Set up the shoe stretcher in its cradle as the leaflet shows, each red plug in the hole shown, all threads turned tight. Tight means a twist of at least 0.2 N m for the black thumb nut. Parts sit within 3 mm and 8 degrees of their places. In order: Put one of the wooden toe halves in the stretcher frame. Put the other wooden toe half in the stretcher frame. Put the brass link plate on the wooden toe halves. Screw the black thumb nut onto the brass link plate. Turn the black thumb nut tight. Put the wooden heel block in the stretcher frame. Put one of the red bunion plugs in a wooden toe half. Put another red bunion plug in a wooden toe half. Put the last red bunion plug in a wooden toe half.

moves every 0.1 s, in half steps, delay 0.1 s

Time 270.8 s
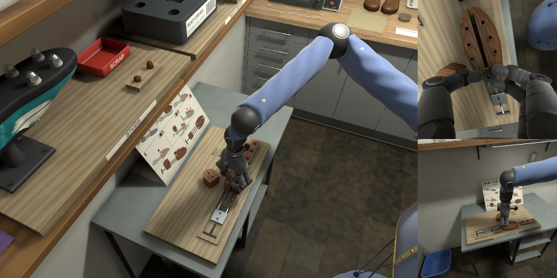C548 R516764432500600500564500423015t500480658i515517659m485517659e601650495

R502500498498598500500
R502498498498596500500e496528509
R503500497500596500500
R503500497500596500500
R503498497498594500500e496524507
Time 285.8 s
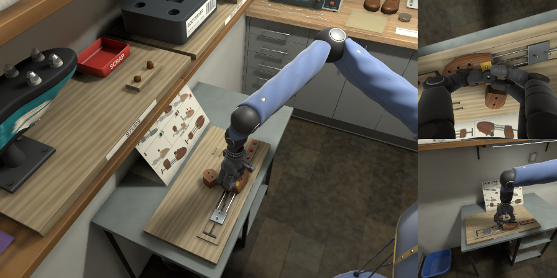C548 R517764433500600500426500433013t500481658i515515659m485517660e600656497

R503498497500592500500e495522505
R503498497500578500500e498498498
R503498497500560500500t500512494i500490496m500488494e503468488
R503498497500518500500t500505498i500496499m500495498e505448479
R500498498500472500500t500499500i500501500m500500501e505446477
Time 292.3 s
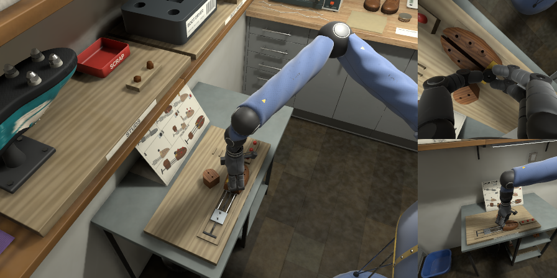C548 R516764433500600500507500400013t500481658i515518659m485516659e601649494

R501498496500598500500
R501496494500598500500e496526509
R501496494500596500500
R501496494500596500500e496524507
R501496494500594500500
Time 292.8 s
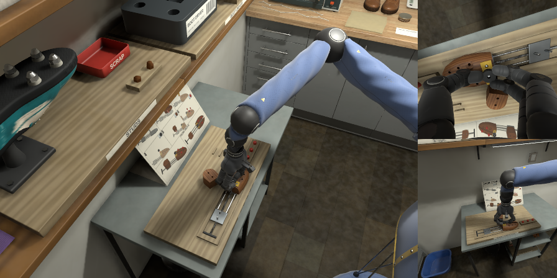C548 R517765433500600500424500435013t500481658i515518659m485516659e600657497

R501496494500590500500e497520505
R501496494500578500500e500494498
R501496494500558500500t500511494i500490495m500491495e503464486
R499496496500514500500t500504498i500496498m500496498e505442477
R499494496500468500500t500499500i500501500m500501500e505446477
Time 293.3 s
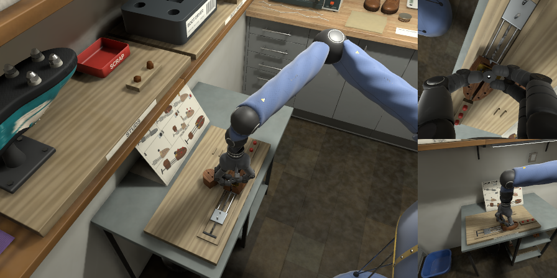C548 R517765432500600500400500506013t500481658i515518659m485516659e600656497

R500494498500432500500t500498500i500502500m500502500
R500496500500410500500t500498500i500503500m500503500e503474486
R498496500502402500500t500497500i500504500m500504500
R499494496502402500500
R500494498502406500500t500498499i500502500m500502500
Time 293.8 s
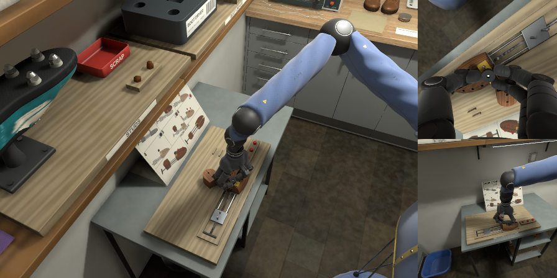C548 R517764433500600500416500446021t500477658i515521660m485519660e602644492

R500496500500412500500
R500496498500414500500m500502500
R498498498502410500500t500500501
R499498496502406500500
R499496496500404500500t500500501m500501500e501474480
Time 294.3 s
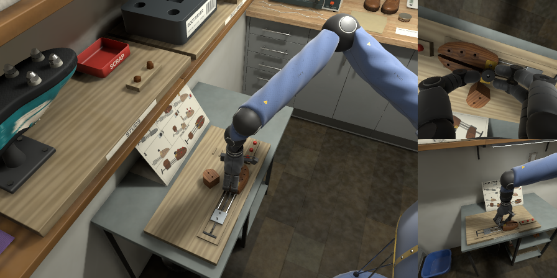C548 R516764433500600500487500401025t500475658i515523660m485522660e602639489

R501496496502404500500
R501496496502404500500
R499496496500402500500e500472475
R501498496500402500500
R501498496502400500500
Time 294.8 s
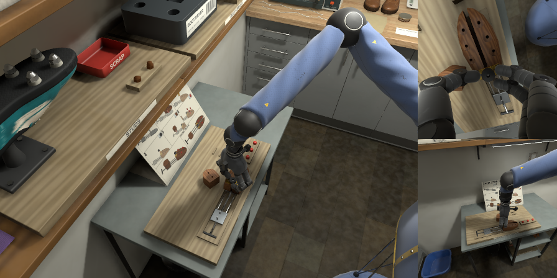C548 R516764432500600500572500431026t500475659i515523660m485523660e603630482

R501498496502400500500e500472471
R501496496502400500500
R503496497500400500500e501470467
R503496497500398500500
R503496497502398500500
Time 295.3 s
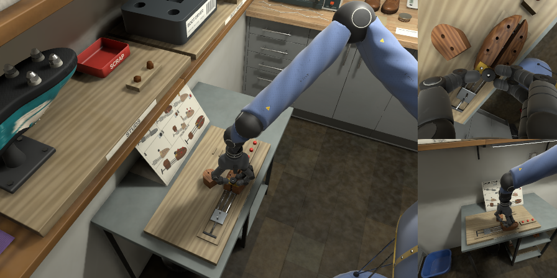C548 R516764432501600500598499519026t500475659i515523660m485523660e603621473

R503496497502400500500e500472465
R503498497500400500500
R502496498500398500500e501474461
R504498499500398500500
R502496498500402500500
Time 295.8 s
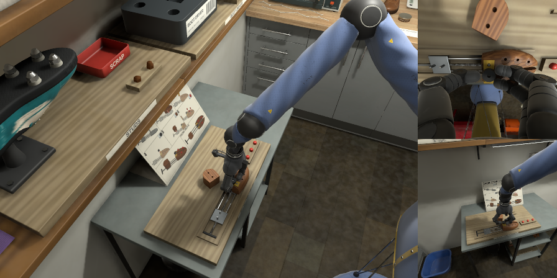C548 R517764431500600500539500592026t500475659i515523660m485523660e604612462

R502498498500406500500e497490477
R502498498500408502500e497500495
R502498498502408500500e497504503
R502498498502414500500t500505500i500495500m500495500e495508505
R502500498500430500500e495508503
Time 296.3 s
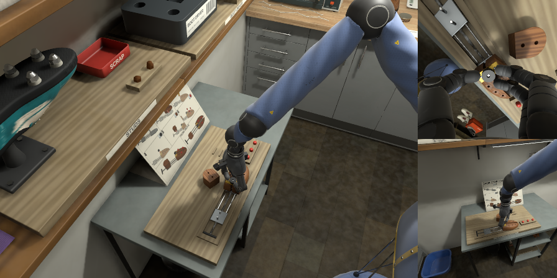C548 R517764432500600500451500587026t500475659i515523660m485523660e605609457

R502500498500452500500t500505500m500495500e495506503
R500498498500476500500t500498500i500500501m500495500
Rt500499500i500499500m500499500
Rt500506496i500494497m500495497
Rt500512494i500490495m500492495
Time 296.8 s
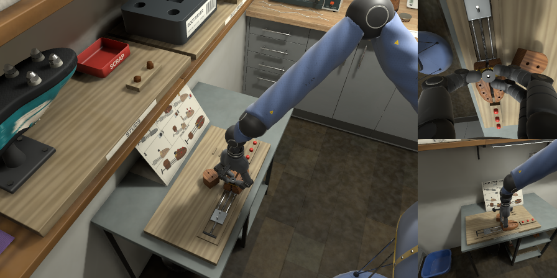C548 R517764432500600500421500562019t500478659i515520660m485518660e605609457

R501498496502510500500e494514515
R501496496502530500500t500510495i500491496m500492497e495534548
R501496496500554500500t500511495i500490496m500491497e495548567
R501496496498580500500t500512494i500488495m500490496
R499496496500596500500t500514492i500487494m500488494
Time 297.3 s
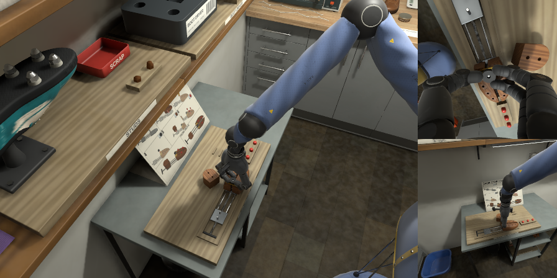C548 R517765432500600500437500578014t500481658i515518659m485516659e605614466

R499496496500602500500
R499496496500602500500t500516491i500486493m500488494
R498496498500602500500e492536533
R501496496498602500500
R500496498498600500500
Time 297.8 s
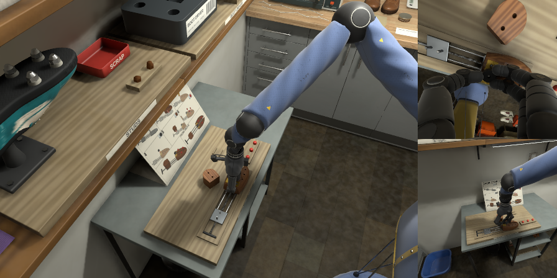C548 R517764432500600500527500596013t500481658i515518659m485515659e603624476

R500498498500600500500e492536525
R498496498500600500500
R498496498500598500500
R500498498500598500500e493534521
R500496498500596500500
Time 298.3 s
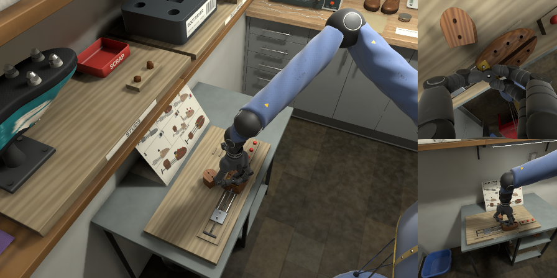C548 R516764432500600500594500534013t500481658i515518659m485515659e602633485

R500496498500596500500
R502498500500598500500e495536521
R502498498500596500500
R502496498498596500500e496532518
R502496498498598502500
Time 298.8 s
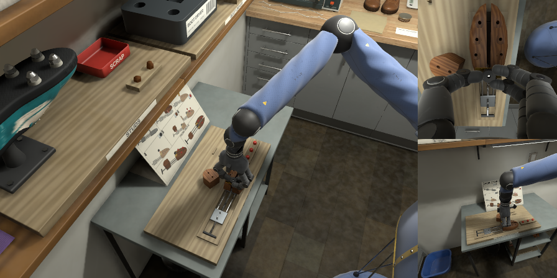C548 R516764432500600500583500445013t500481658i515518659m485515659e601642490

R502498498500598500500
R502496498500596500500e493530511
R501498496500596500500
R503498497500596500500e495528511
R503496497498596500500
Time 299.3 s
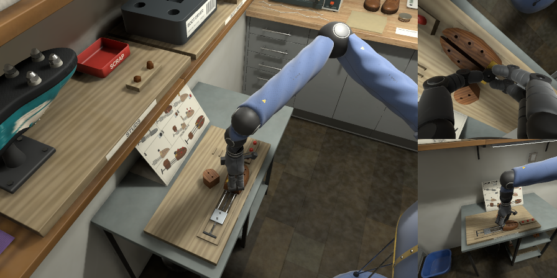C548 R516764433500600500505500400013t500481658i515518660m485515659e601650495

R503496497498598500500e495528511
R501496496500598500500
R501496494500596500500
R503496495500596500500e494526507
R501496494500594500500
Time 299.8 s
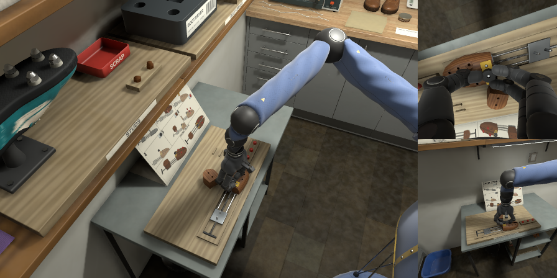C548 R517765433500600500423500436013t500481658i515517660m485515659e600657498

R501496494500590500500e495518503
R501496494500576500500e499490494
R501496494500554500500t500512494i500489495m500491496e504460484
R501496494500510500500t500504498i500496499m500497499e507442477
R500498498500498500500t500499500i500501500m500501500e498508502
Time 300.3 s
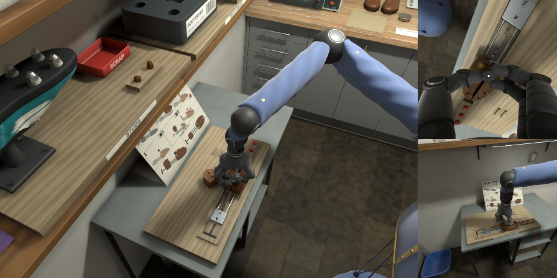C548 R517765432500600500400500505013t500481658i515517660m485515659e600655497

R500498498t500498500i500502500m500502500
Rt500497499i500503499m500503499
Rt500496500i500504500m500503500
Rt500496500i500505500m500506500
Rt500498500i500503500m500507500
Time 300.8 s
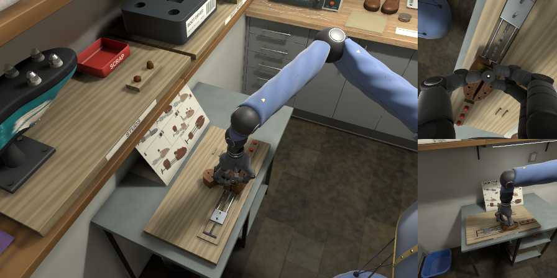C548 R517765432500600500400500505020t500477658i515521660m485519659e600656497

Rm500504500
hold
hold
R500496498500486500500e502480492
R500496498502466500500e505448477
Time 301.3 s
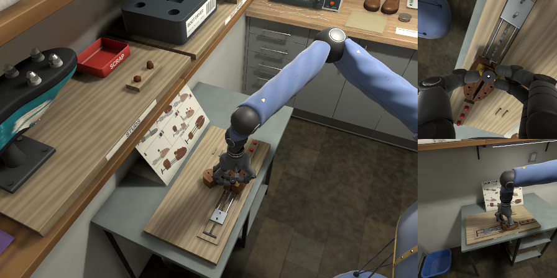C548 R517765432500600500400500505027t500475658i515523660m485524659e600656497

R501494496502442500500e506446475
R500494498500420500500
R500496500500410500500e503476488
R500498502500408500500
R500496498500422500500
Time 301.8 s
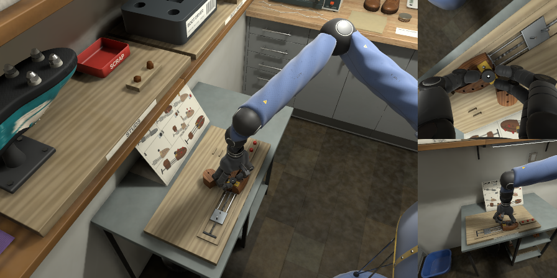C548 R517764433500600500415500447027t500475658i515523660m485524659e602644492

R500498498502442500500t500503500i500499500m500499500e499486487
R500496498502466500500t500506500i500495500m500496500
R501496496500486500500m500496501
Ri500495500m500496500
R500498498t500498500i500495500m500495500
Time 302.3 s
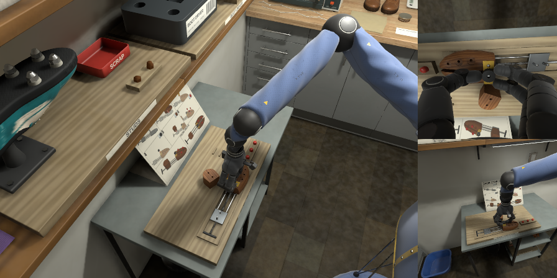C548 R517764433500600500448500414020t500479658i515520660m485521660e602640489

Ri500501500m500495500
Ri500501500m500495500
Rt500504498i500497498m500498499
Rt500510495i500491496m500494496
hold
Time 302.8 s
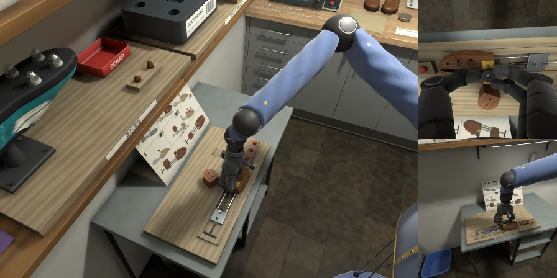C548 R516764433500600500448500414018t500478658i515519660m485517660e602640489

Rt500510496i500491496m500493496
Rt500509496i500491496
Rt500510496i500490496m500492497
R503496497500514500500
R503498497500534500500t500510495i500489496
R503498497500558500500t500511495m500491496e496520509
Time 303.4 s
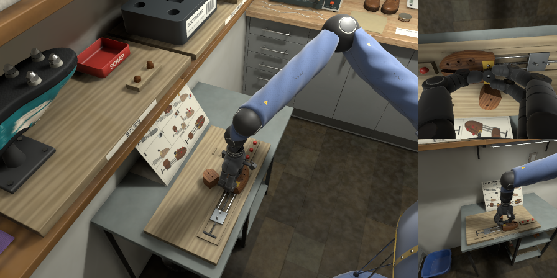C548 R517764433500600500445500417014t500480658i515517660m485516659e602640490

R503498495500578500500t500513494i500489495m500490495
R503498495500588500500t500514492i500489494m500487493e493528513
R501498496500592500500t500515491m500485492
R501498494500578500500i500490495
R501498494500560500500e496520507
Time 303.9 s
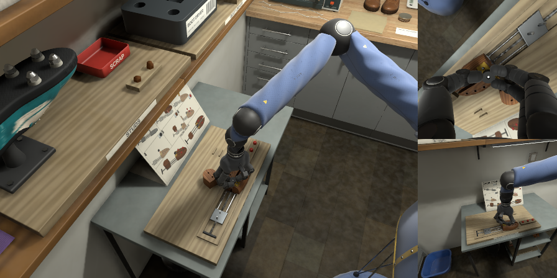C548 R517764432500600500404500473013t500481658i515514659m485518660e601646493

R501498496500536500500t500515492
R501496496500514500500
hold
hold
Rt500510495i500495497m500489495
Rt500502499i500499499m500497499
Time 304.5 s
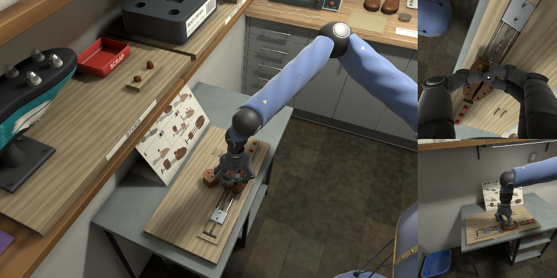C548 R517764432500600500400500501013t500481658i515513659m485519660e601648494

Rt500499500i500501500m500501500
R500498498t500498500i500502500m500502500
Rt500497500i500503500m500502500
Rt500495500i500507500m500504500
Rt500495500i500510500m500504499
